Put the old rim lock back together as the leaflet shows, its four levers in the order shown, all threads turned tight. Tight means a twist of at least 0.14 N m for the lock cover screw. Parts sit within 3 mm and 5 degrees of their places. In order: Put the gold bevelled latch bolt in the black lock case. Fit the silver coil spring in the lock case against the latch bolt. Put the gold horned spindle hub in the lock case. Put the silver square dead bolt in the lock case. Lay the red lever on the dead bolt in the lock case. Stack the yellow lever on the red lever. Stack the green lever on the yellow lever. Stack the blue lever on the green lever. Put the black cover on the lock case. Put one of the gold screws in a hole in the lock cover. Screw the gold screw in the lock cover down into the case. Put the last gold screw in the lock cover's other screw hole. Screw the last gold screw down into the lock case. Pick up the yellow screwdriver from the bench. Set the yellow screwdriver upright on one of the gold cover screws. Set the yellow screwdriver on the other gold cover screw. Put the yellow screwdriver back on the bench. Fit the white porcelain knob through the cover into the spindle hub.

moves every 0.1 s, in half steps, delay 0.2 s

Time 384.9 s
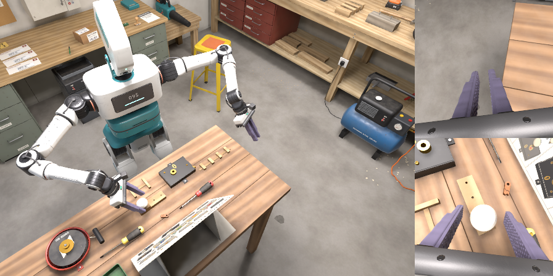C550 R431791397551585510519500402076e324736412 L566783486550582471450500413018e523718579

hold
R500500500500500500463
hold
hold
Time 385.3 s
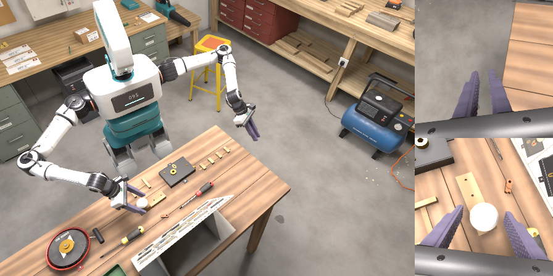C550 R431793397551585510519500402076e324737412 L566783486550582471450500413018e523718579

hold
hold
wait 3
R500474500
R503448504
